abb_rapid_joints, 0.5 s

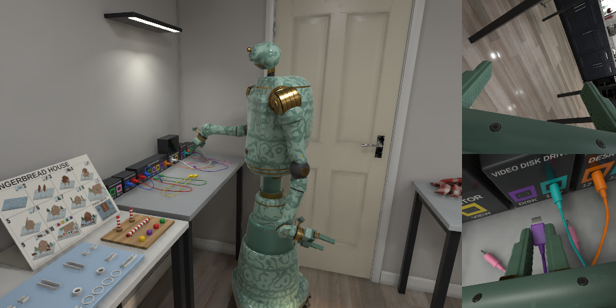R joints -9 37 20 94 45 -68 -140, 402 -586 931, 53 -32 -79, -51 -86 0, 16. L joints -18 -2 9 39 8 -106 73, -166 320 691, -90 31 -32, -2 69 72, 110. Torso joints 461. Base. Camera 481 1393 1437, -17 -95 -26, -98 18 1
T_ROB_R: MoveAbsJ [-9.1,37.4,19.5,94.3,44.5,-67.7,-140.1], vmax, fine, tool0;
T_ROB_R: g_MoveTo 15.8;
T_ROB_L: MoveAbsJ [-17.6,-1.7,9.3,39.3,7.6,-106.4,72.9], vmax, fine, tool0;
T_ROB_L: g_MoveTo 110.0;
Set_torso [460.8];
Set_base [0.0,0.0,0.0];

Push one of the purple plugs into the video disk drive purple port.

T_ROB_R: MoveAbsJ [-4.1,39.2,14.6,84.2,44.8,-57.9,-147.8], vmax, fine, tool0;
T_ROB_R: g_MoveTo 0.1;
Set_base [0.0,0.1,0.0];
